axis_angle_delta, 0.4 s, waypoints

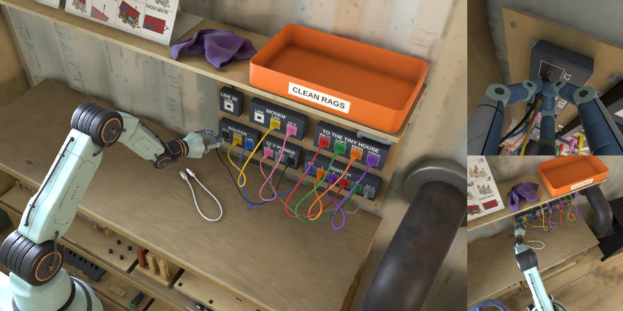R 711 -90 145, 90 -35 -27, 17 -30 94, 2, tips 0 -11 146, 3 2 143, -8 10 146. Base. Camera -338 -801 1298, 61 38 -70, 52 -85 0

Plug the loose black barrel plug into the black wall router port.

position: 0.6 0.1 0.0; rotation: 0.06 -0.74 -0.67 1.5; gripper: 0.0; thumb: 0.0 1.4 -0.8; index: -0.9 -0.6 -0.6; middle: 1.5 -1.3 -1.1
base: 0.0 0.0 0.0
